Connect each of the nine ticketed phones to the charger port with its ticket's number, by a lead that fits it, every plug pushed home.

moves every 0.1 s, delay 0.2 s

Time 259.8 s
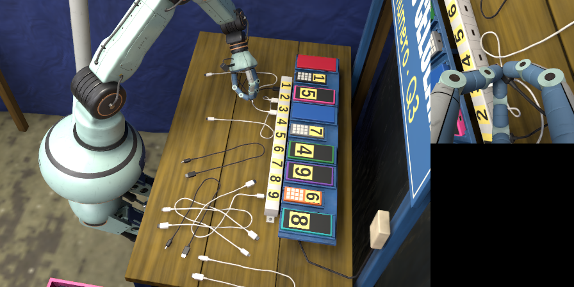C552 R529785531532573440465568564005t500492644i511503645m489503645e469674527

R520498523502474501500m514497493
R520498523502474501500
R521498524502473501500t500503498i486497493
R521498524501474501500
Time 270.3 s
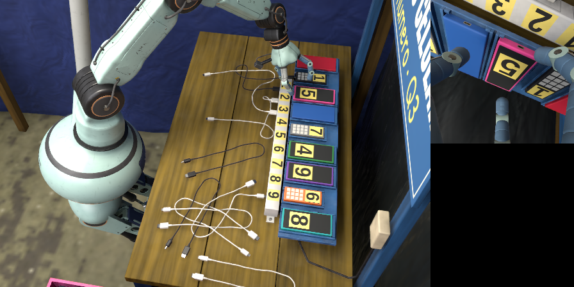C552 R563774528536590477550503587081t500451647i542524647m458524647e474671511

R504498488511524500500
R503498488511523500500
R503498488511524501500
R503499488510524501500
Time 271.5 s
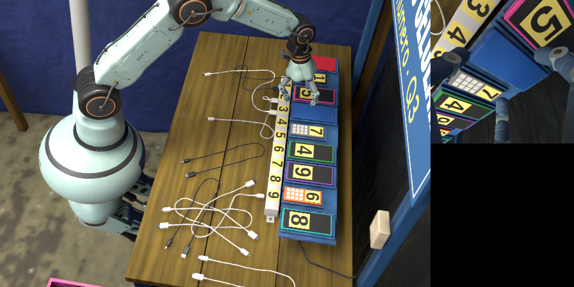C552 R567772512515599494599484496081t500451647i542524647m458524647e480673499

R502506491503508501500
R501505494501504501500
hold
hold
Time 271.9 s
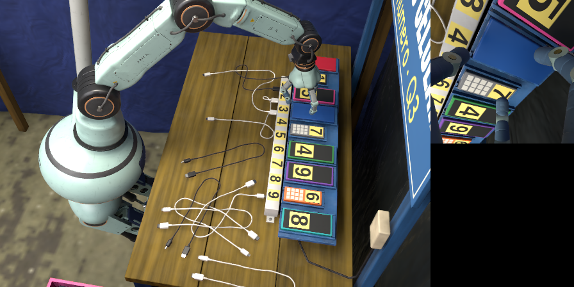C552 R567774508512599498597487481081t500451647i542524647m458524647e482674497

hold
B500501500
B501504500
B503509500
B505514500
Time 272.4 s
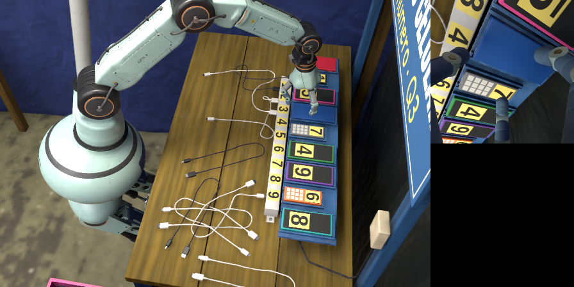C552 R567774508513599498597487481081t500451647i542524647m458524647e482675498

B507519500
B508523500
B509526500
B510529500
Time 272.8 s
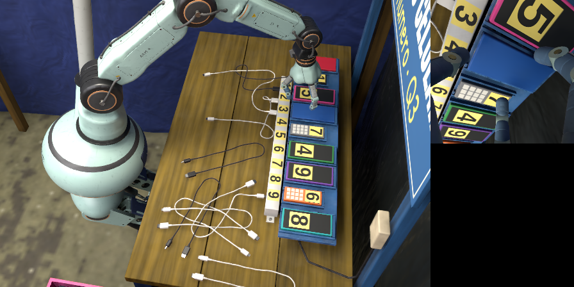C552 R569774517512599498597487481081t500451647i542524647m458524647e484675506

B511532500
B512534500
B512536500
B513537499
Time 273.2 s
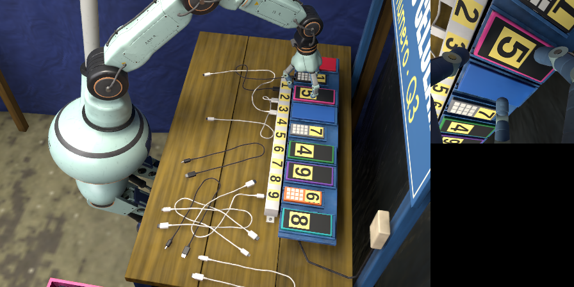C552 R572774533513599498597487481081t500451647i542524647m458524647e487675520

B513537499
B513537500
B512536500
B511534500
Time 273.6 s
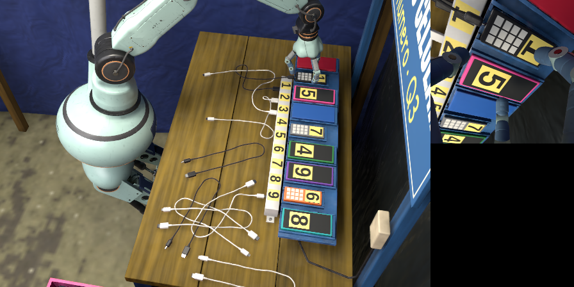C552 R575774547512599497597487481081t500451647i542524647m458524647e490675537

B511532500
B510530500
B509527500
R500500500 B508523500
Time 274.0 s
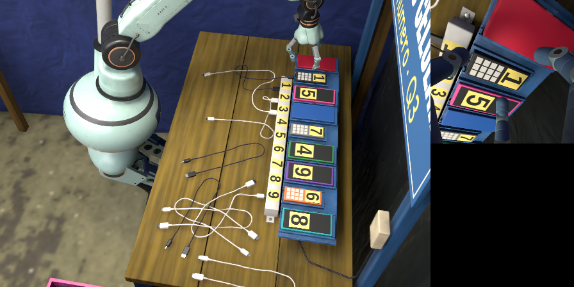C552 R578774562512599497597487481081t500451647i542524647m458524647e493675551

B507518500
B505514500
B503509500
B501504500
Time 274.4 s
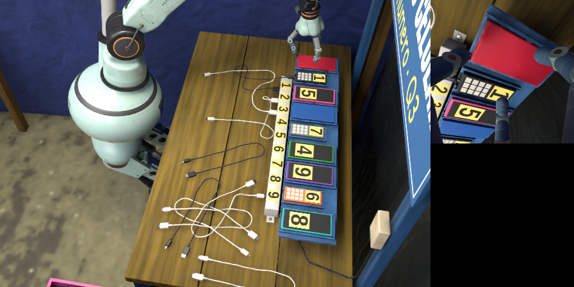C552 R580774571512599497597487481081t500451647i542524647m458524647e495675560

hold
hold
hold
hold
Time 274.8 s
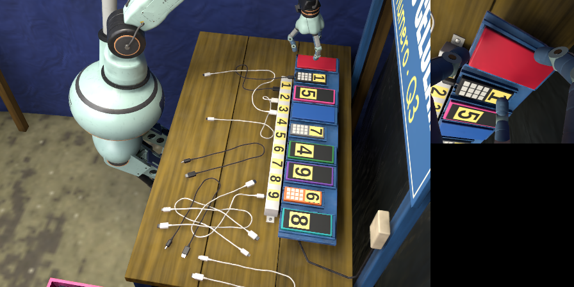C552 R580774572512599497597487481081t500451647i542524647m458524647e495675561

R500509499
R501518496500499499500
R501520496
R501516496
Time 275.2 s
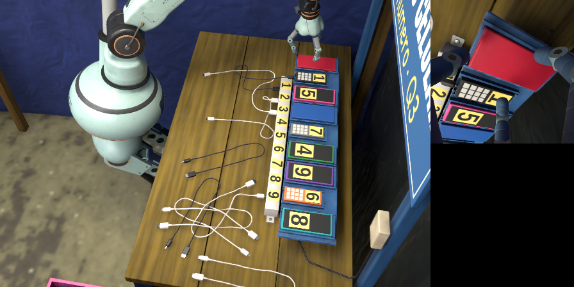C552 R580778571513599498597487482081t500451647i542524647m458524647e496676561

R500514498
R500512499
R500509500
R500507500
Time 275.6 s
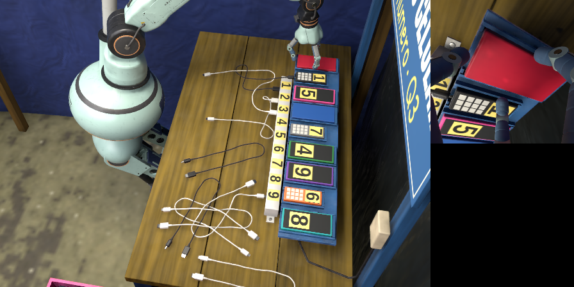C552 R580785570513599498597486482081t500451647i542524647m458524647e498678561

R500506500
R500504500
R500502500
hold
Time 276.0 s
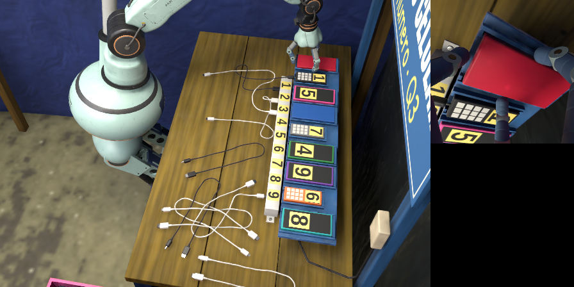C552 R580786571514599498597486482082t500451647i542524647m458524647e499679561

Ri500501499
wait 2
R500500500
R501499500
R503500499i500500501
R504500499
R504500499
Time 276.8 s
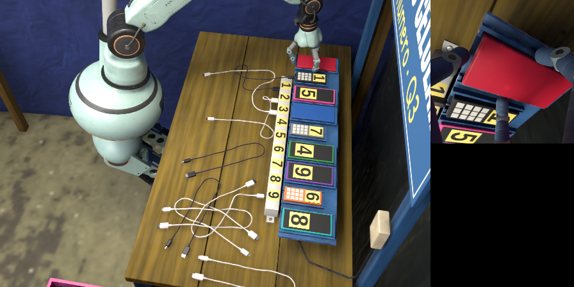C552 R581786570513599498597486482082t500451647i543525646m458525647e499680561

R504500499t500501500
Rt500502500
Rt500503500
R501501500i496498500m504498500
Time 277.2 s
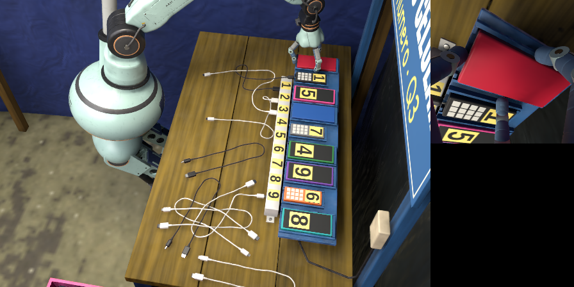C552 R582786570513599498597487482083t500449647i543524647m458525647e500680561

Rt500507499i491495499m508495499
Rt500510499i488493498m512493498
R501500500500500501500t500506499i494497499m505497499
R501500500501500503500t500504500i495498500m503498500
R502499500501500506500t500503500i497499500m502499500
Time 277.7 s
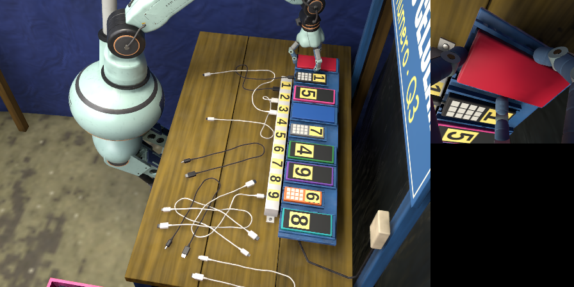C552 R582786570512599498598487482080t500450646i542523647m460523646e500681561

R503498499501500508500t500502500i498500500m501500500
R503497499502500510500m501501500
R503496500502500512500t500502500i499500500m500501500
R503496500502500512500
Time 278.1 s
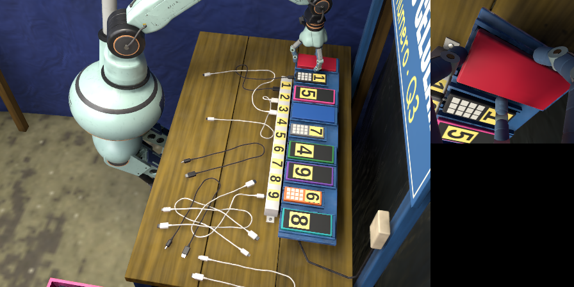C552 R582785570501600500598499482081t500449647i542523647m460523646e504686560

R503497500502500511500t500501500
R503498500501500509500i500501500
R502498499501500506500t500502500i499500500
R501499499501500503500t500504500i497499500m502499500
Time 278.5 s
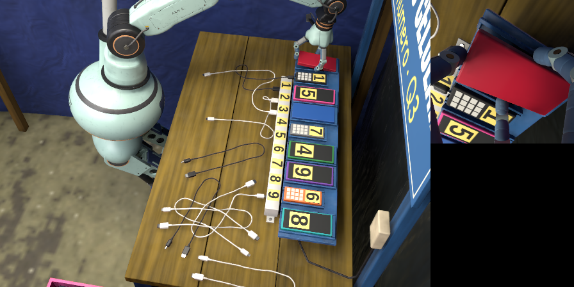C552 R583784570484599503597516482082t500448647i542524647m459523646e510697560

Rt500506500i495498500m504498500
Ri494497499m505498499
Rt500508499i492496499m507496499
Rt500516498i483490496m516491497
Rt500526495i472484491m526485492
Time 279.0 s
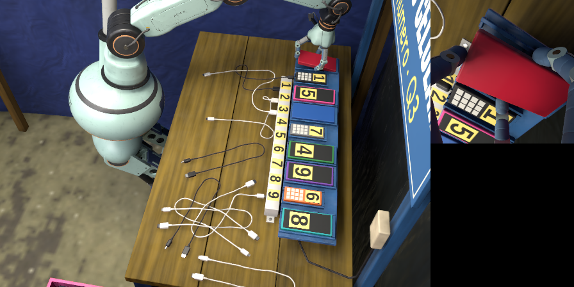C552 R583783570482598503597518482076t500450646i539522646m462521646e511699559

Rt500528494i470483490m529484490
Ri470484490
R501500500
R500500500
hold
R500499501
R499497501500500498500
R498495500499500496500
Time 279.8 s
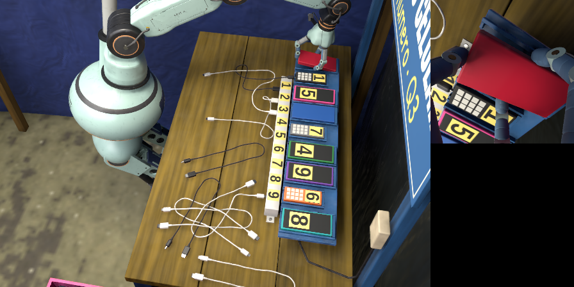C552 R583783570483598503597518482075t500451646i539522646m462521646e511699559

R497493500498500493500
R497493501498500491500
R497493500499500491500
R497494500499500492500
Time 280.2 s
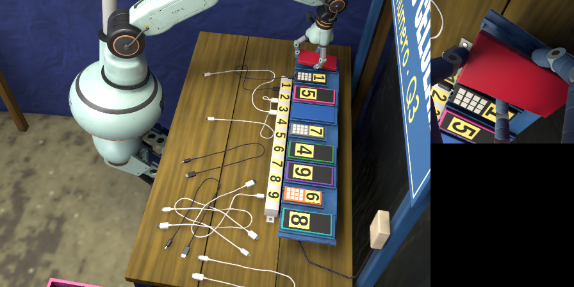C552 R582781570492600501598508482075t500452646i539523646m462522646e506690560

R498496500499500495500
hold
hold
R500500499500495500500
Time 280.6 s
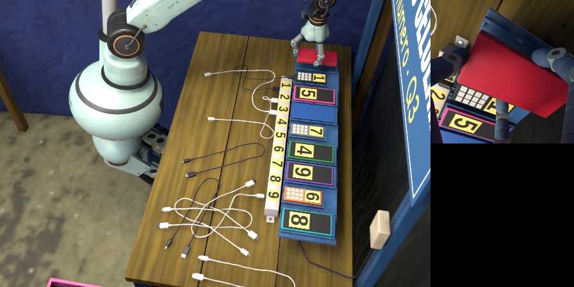C552 R581779570500600500598500482075t500452646i539523646m462522646e502684560

R500500497500488500500
R500500496500483500500
R500500495500479500500
R501500494500475500500
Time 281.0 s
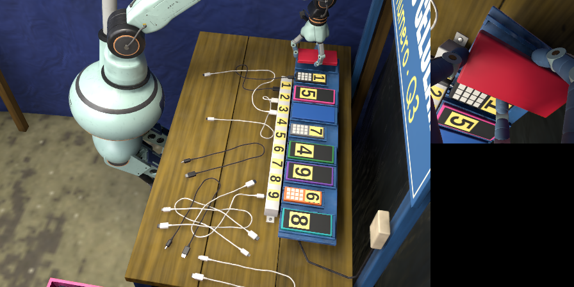C552 R581780569500600500600500498075t500452646i539523646m462522646e502684560

R502500493500471500500
R503500492501468500500
R504500492501465500500
R505500493500463499500
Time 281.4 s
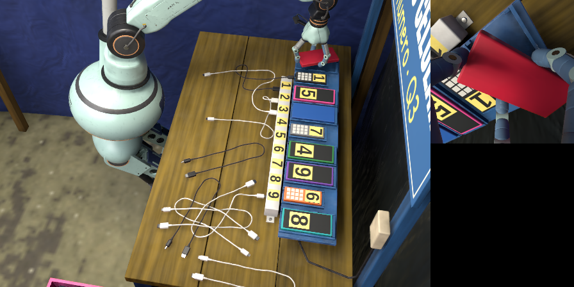C552 R582780567500600500594500534075t500452646i539523646m462522646e503684558

R507500493500460499500
R508499494500458500500
R509500495500458500500
R510501496500457500500
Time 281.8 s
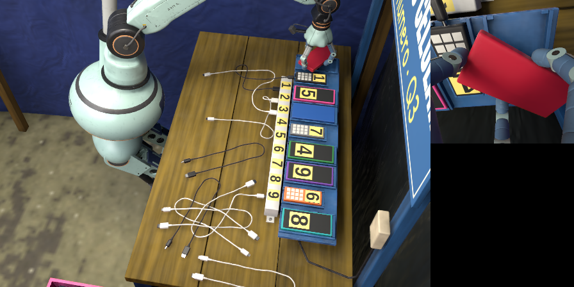C552 R585780563500600500560500580075t500452646i539523646m462522646e504686557

R511501498501457500500
R511501500501457500500
R511501501500458499500
R509501503500458499500
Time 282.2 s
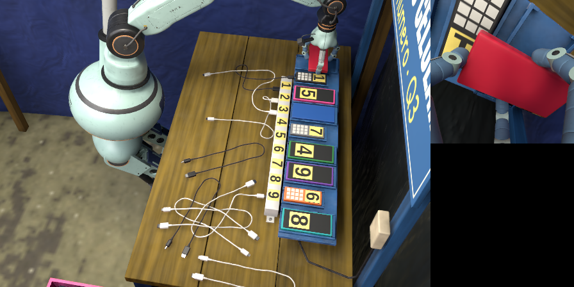C552 R590780562500600500492500600075t500452646i539523646m462522646e507692556

R509501505500459500500i471482490m529485490
R508501505500462500500
R507501506501464500500
R505501506501466500500
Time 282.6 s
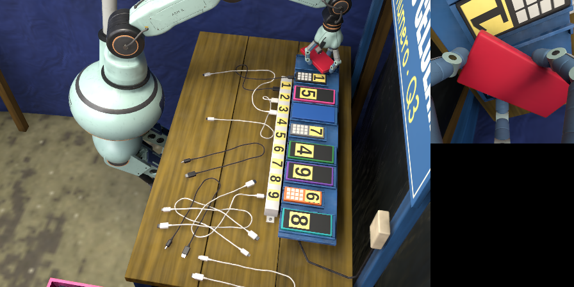C552 R594781564500600500436500577075t500452646i539522646m463522646e510697557

R505501506500469499500
R504501506500473499500
R502501505500477500500
R502500504501482500500
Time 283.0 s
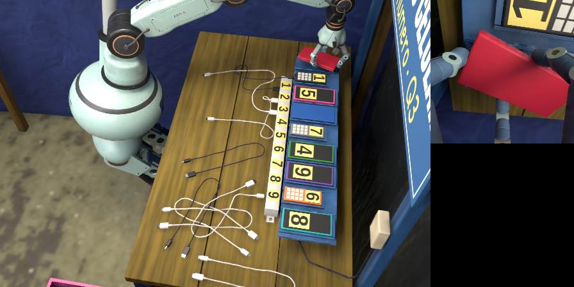C552 R596781566500600500410500543075t500452646i540522646m463522646e511700559

R501500503501486500500
R500500502500492500500
Ri470484490
hold
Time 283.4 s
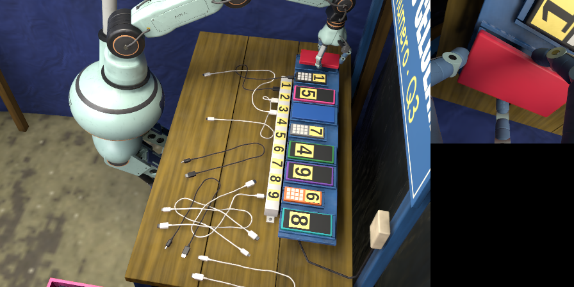C552 R596782568500600500402500519075t500452646i540522646m463522646e512701559

hold
R499500501501499499500
R498501501502499497500
R498501501503499495500
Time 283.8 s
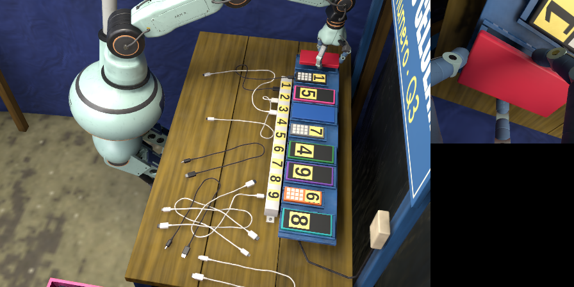C552 R596782568501600501402501518075t500452646i539522646m463522646e511700559

R498501501504499494500
R498501501503500494500
R498501499502500495500
R499502498501500497500
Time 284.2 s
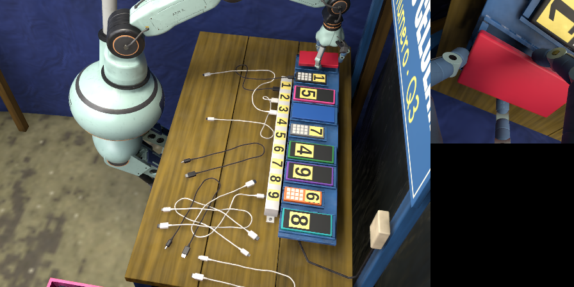C552 R596782568508600505402507517075t500452646i539523646m463522646e508693558

R499501497
R499501497
R500500497
R500501498497500501500
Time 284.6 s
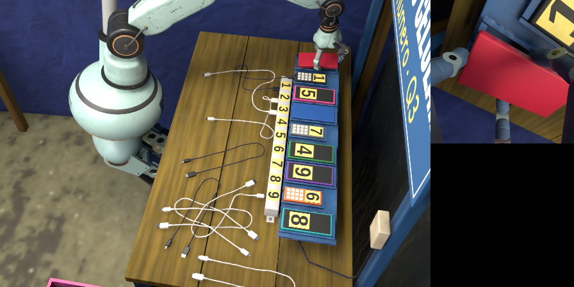C552 R595783568512599506402511517075t500452646i539523646m462522646e507691558

R500502500495500501500
R500502501494500501500
R500502501495500501500
hold
